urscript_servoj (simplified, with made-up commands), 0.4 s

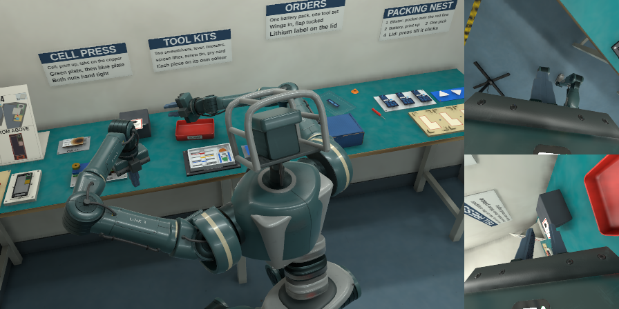R joints 103 23 -118 68 -133 11 -24, 747 -75 131, 83 45 -35, -30 -18 -94, 28. L joints 134 50 -117 105 -62 91 49, 422 243 171, 1 0 -100, 0 -100 0, 0. Torso joints 246. Base. Camera -575 568 1119, 62 -44 -65, -61 -79 -5
right: servoj([1.7958, 0.4059, -2.0557, 1.1802, -2.3257, 0.1885, -0.4215])
right: rq_move(191)
left: servoj([2.3416, 0.8741, -2.0476, 1.8334, -1.0899, 1.5910, 0.8512])
left: rq_move(255)
set_torso([0.246])
set_base([0.000, 0.000, 0.0000])

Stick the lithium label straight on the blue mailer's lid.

right: servoj([1.7954, 0.4083, -2.0548, 1.1817, -2.3268, 0.1873, -0.4216])
left: servoj([2.3420, 0.8719, -2.0473, 1.8336, -1.0895, 1.5914, 0.8530])
set_base([0.009, 0.031, 0.0422])
